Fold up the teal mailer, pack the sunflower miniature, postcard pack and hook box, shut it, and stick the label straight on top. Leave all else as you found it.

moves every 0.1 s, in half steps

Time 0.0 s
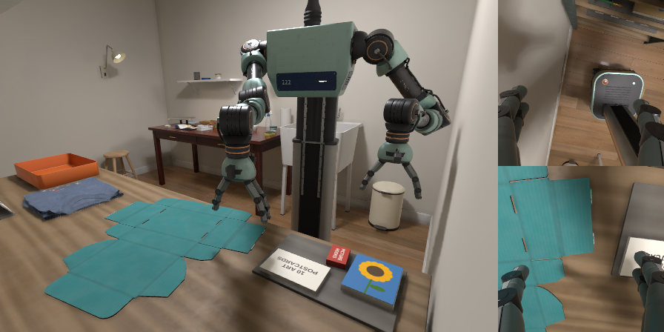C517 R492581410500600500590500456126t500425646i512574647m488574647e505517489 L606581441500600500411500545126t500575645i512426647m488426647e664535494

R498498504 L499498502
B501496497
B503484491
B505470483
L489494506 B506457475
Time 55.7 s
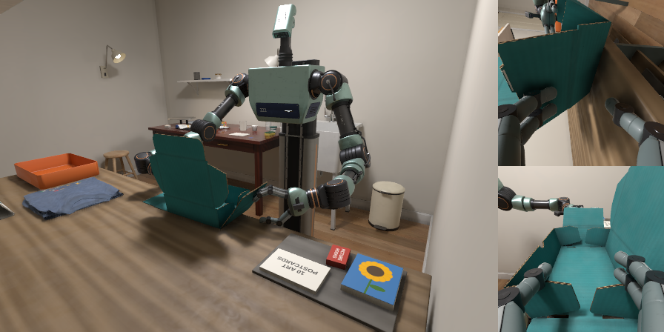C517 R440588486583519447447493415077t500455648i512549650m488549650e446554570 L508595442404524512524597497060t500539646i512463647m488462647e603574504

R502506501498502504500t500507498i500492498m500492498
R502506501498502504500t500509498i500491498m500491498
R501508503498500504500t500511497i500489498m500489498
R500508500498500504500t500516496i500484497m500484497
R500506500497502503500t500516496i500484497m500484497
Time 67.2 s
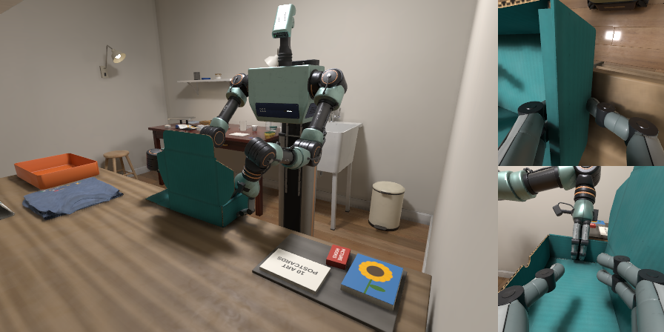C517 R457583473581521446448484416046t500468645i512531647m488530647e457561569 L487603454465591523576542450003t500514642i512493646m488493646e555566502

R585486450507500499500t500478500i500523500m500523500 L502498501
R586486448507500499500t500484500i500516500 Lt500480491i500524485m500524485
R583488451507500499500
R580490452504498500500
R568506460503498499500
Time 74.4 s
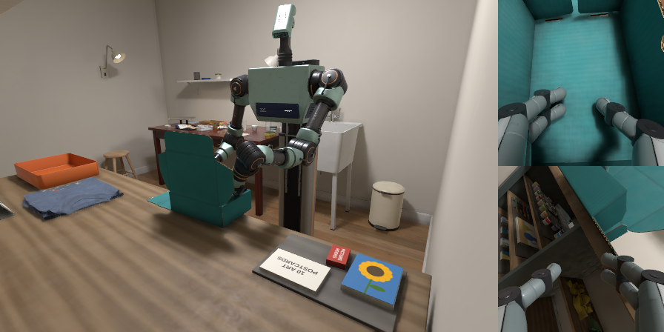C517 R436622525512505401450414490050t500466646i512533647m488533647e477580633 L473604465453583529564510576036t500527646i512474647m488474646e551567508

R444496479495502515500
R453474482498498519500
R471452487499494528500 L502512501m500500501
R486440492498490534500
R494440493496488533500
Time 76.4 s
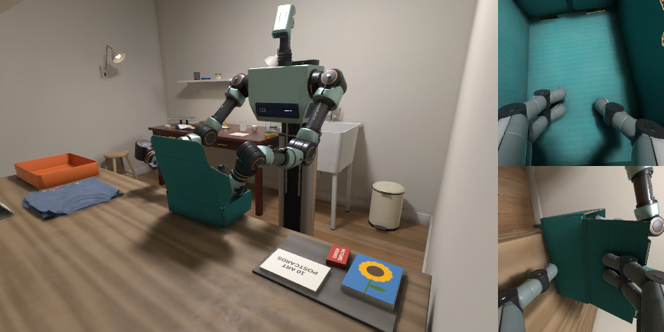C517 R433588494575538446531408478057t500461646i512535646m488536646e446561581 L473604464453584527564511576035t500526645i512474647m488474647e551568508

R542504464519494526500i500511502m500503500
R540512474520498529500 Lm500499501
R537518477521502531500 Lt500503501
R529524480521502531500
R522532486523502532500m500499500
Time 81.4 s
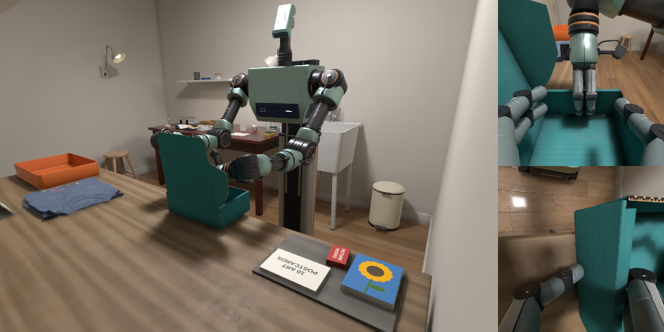C517 R439604488535591477575458449003t500496641i512516645m488515647e464564566 L451581478421530553557507582085t500552646i512450647m488449647e550566508

L479484519502498514500
hold
L502498501
hold
hold
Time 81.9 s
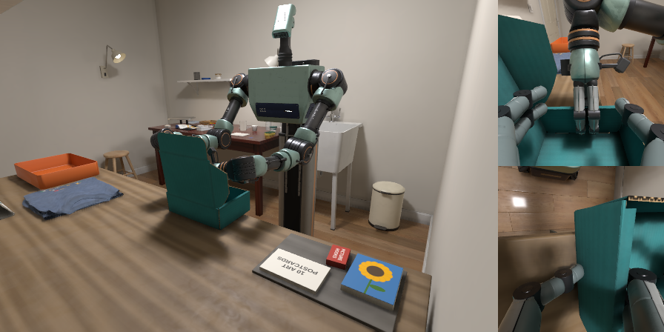C517 R439604488535591477575458449003t500496641i512516645m488515647e464564566 L448579480419525552556510582085t500552646i512450647m488449647e549567509

hold
Rt500516491m500474486
L502500501
hold
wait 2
L485512515499508502500
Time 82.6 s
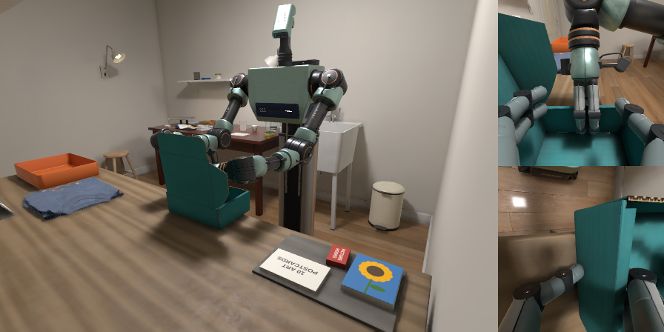C517 R439604488535591477575458449003t500495641i512516645m488515647e464564566 L448579480419525552556510582085t500552646i512450647m488449647e549566509

L468524527499512502500
L469530526500508500500
L482532516
L494530508
Rt500515492 L501524503
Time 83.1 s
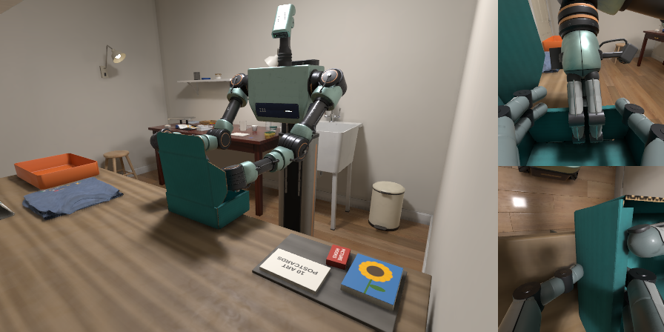C517 R439604489535591477575458448003t500495641i512516645m488514646e464564566 L441587485422524557561510579086t500552646i512450647m488450647e543562507

Rt500514493i500484493m500476487 L504522502
Rt500514494i500486494m500477488
Rt500513494i500487494m500478488 Lt500499500
Rt500512494i500488495m500479489
Rt500511495
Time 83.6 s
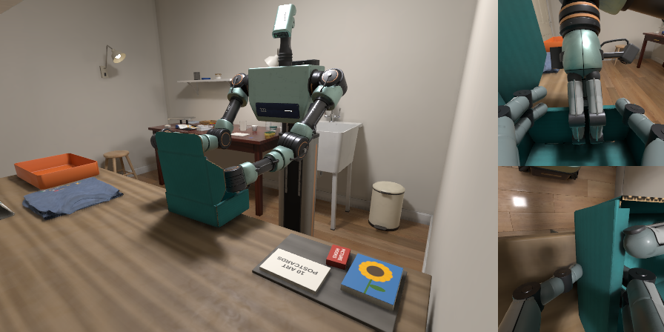C517 R439604489535591477575458448003t500494642i512515645m488514646e464563566 L441587485421523558561510579086t500552646i512450647m488449647e543561507

Rt500508497i500491497m500485493
Rt500503499i500497499m500495498 Lt500498500
Rt500499500i500501500m500501500 Lt500498499
hold
Rt500499501i500498500m500496499 L505516498
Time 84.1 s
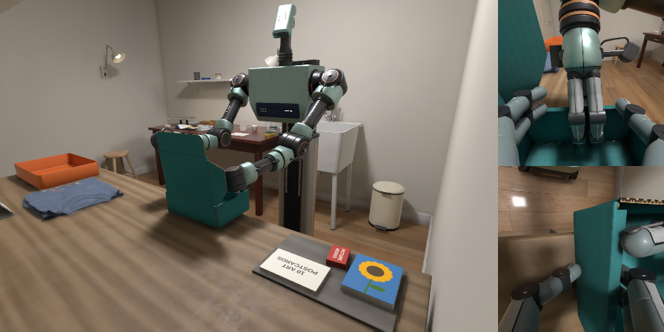C517 R439603489535591476575458449008t500491643i512517646m488515647e464563566 L441587485421523558561510579086t500552645i512450647m488449646e543561507

Rt500511495i500489496m500486494 L509494495t500498500
Rt500522488i500480492m500478490 L515470491
Rt500525485i500478490m500476488 L524450486496500498500t500499501
Rt500523486 L538446478497500497500t500501501
L557466464495498491500
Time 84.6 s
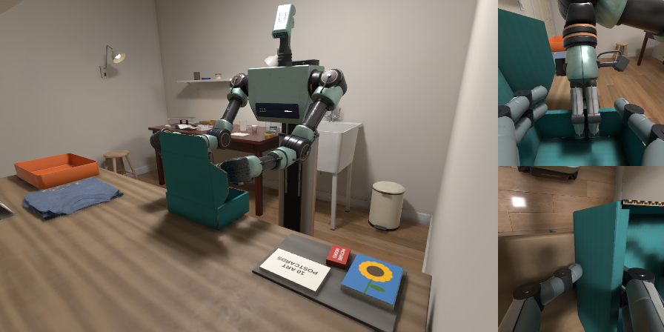C517 R439604488536590477575457449004t500494642i512515645m488514646e464564566 L446580481422526557560510579084t500551645i512450647m488450647e546564507

L574484452494496489500
L581494446492494488500
L575494450494494489500
L545494472497498492500
L517498492
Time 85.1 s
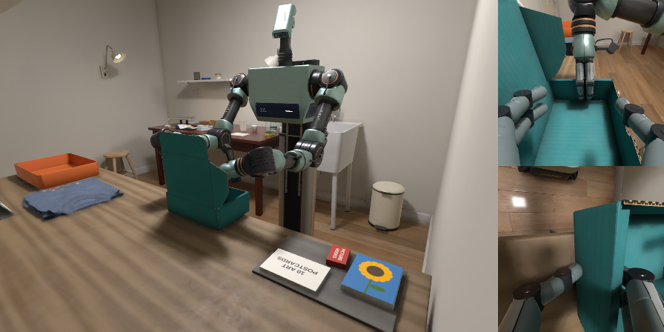C517 R439604488535591477575458449003t500494642i512515645m488514646e464564566 L464578469423537551558508581085t500552646i512450647m488450647e557567502

hold
hold
hold
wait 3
R500498500
hold
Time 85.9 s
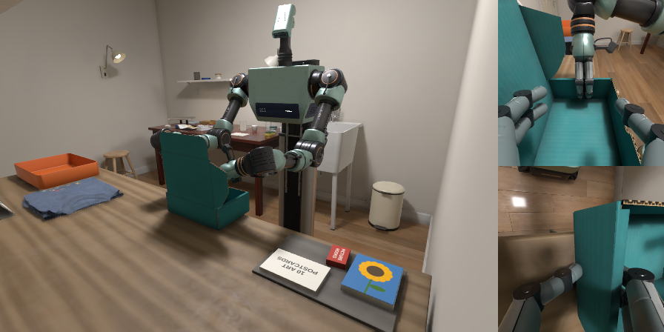C517 R439604488535591477575457449003t500494642i512515645m488514646e464563566 L464578469423538552558508581085t500552646i512450647m488450647e557567502

hold
hold
B501504500
B506515500
B511529500
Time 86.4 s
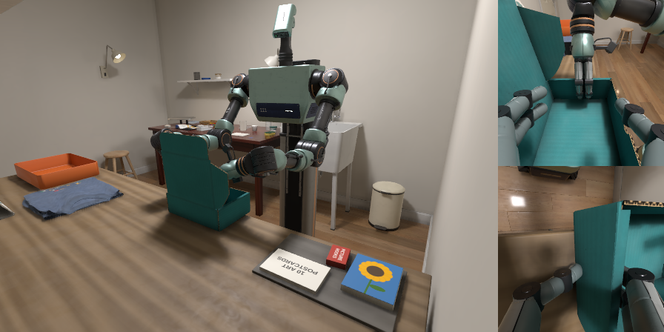C517 R440603486536590476574457449003t500494642i512515645m488514646e465563564 L466577467423538551558508581085t500552646i512450647m488450647e559567499

R507498494 B516542500
B519549500
B519549500
B518546500
B514536499
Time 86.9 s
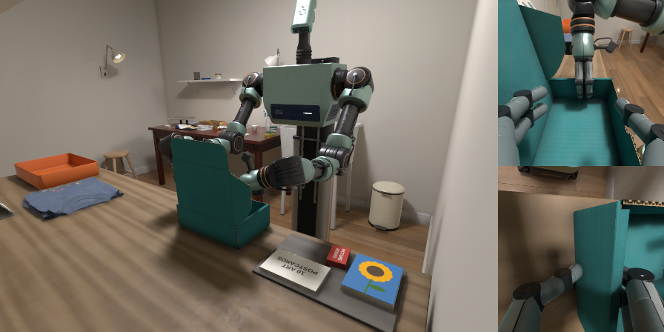C517 R456604461535591477575458449003t500494642i512515645m488514646e480563541 L481578442423537552558508581085t500552646i512450647m488450647e573567477

B508521500
hold
hold
hold
hold
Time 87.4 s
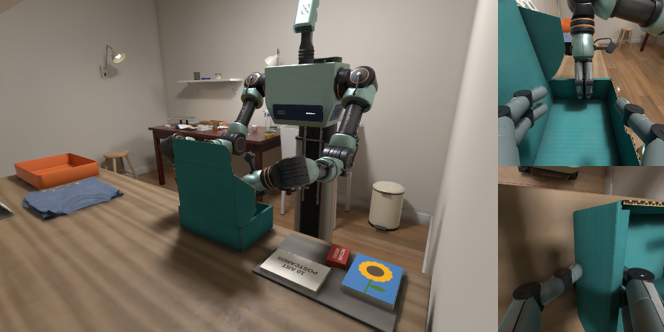C517 R457604460536590476574457449003t500494642i512515645m488514646e482564537 L482577440423538552558508581085t500552646i512450647m488450647e576567472

hold
hold
hold
hold
hold
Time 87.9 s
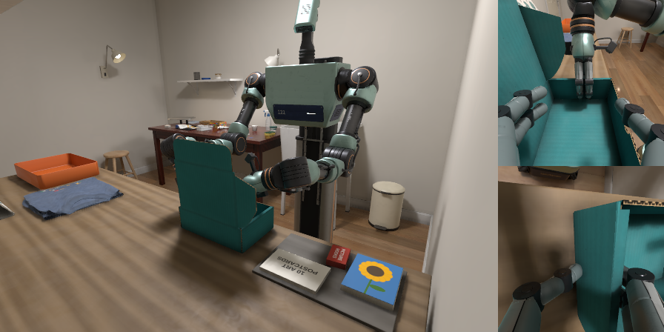C517 R457604459535591477575457449003t500494642i512515645m488514646e483563537 L483578439423538552558508581085t500552646i512450647m488450647e576567472

hold
R503498503 L535500485489502495500
R501496507 L570502470479502488500
R502496510 L583502465475502487500
R502496510499502502500 L583502467473504486500
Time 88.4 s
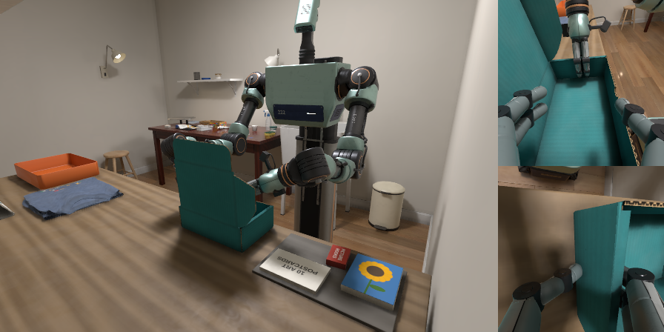C517 R458603460535591476575458449003t500494642i512515645m488514646e483564537 L497579433427551546560515578085t500552646i512450647m488450647e583569470

R500496509 L581502466473506486500
R500496509 L578502467475504487500
R500496509 L581502466475504487500
R503496508t500517490i500484493m500482492 L575502470477504488500
R502496505t500506497i500494498m500494498 L547500482486502492500
